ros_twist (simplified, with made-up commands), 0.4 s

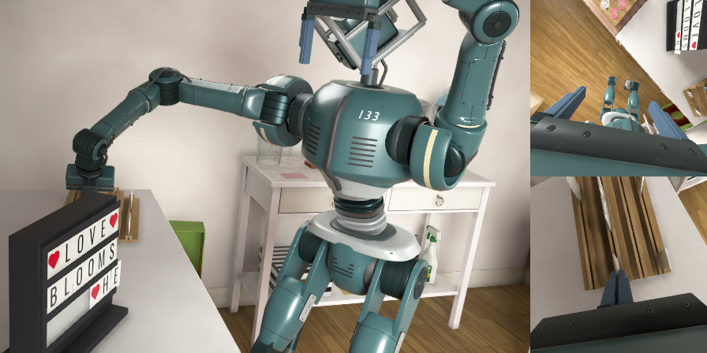R 381 -542 101, -33 -37 -87, -75 66 0, 2. L 399 121 556, 0 0 -100, 0 -100 0, 110. Base. Camera 1288 646 637, -78 -56 -28, -61 79 11

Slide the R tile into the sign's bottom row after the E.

right_twist: {linear: {x: 0.011, y: 0.043, z: 0.074}, angular: {x: 0.06, y: 0.00, z: 0.12}}
right_gripper: {position: 0.000}
left_twist: {linear: {x: 0.000, y: 0.000, z: 0.000}, angular: {x: 0.00, y: 0.00, z: 0.00}}
left_gripper: {position: 0.110}
cmd_vel: {linear: {x: 0.000, y: 0.000}, angular: {z: 0.000}}
